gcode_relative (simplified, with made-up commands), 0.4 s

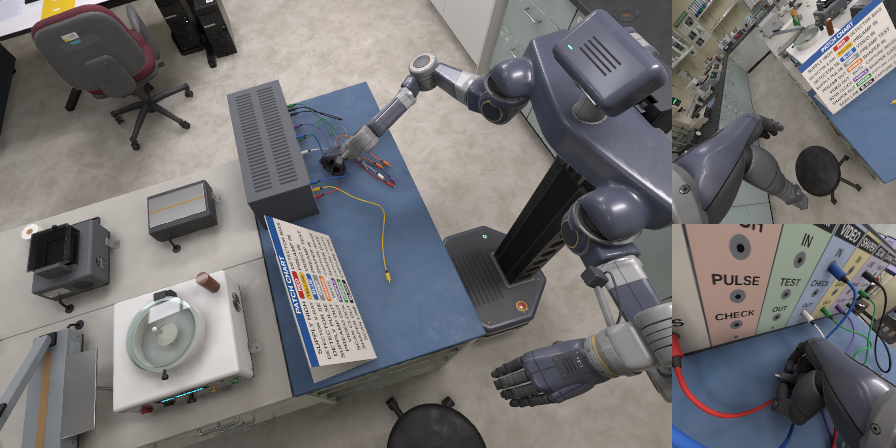R 574 -378 855, 20 16 -97, 61 -79 0, 9, tips 17 30 106, 17 66 107, 7 43 74, -10 40 67, -22 40 58. L 376 432 1261, 0 0 -100, -100 0 0, 96, tips 15 12 123, 21 -106 124, 4 -106 125, -13 -107 122, -28 -104 102. Base. Camera 639 438 1994, -2 -47 -88, -96 26 -12

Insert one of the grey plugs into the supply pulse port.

T1 G91 G1 X0.0 Y0.0 Z0.0 A0.0 B0.0 C0.0 S0.2
T1 M100 (thumb) 0.9 8.5 -2.9
T1 M100 (index) 1.4 -6.9 -3.2
T1 M100 (middle) 0.0 0.0 -3.1
T1 M100 (ring) -0.2 0.1 -2.9
T1 M100 (little) 0.8 -0.3 -0.8
